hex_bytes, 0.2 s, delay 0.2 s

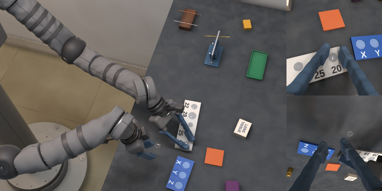R -49 1283 542, 32 94 6, -19 0 98, 27. L 81 1340 594, 57 71 -42, -60 0 -80, 19. Camera 2169, -5 86 50, 100 5 0

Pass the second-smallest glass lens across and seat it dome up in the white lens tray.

801800800800800800C828027FE7FD800800800DE8
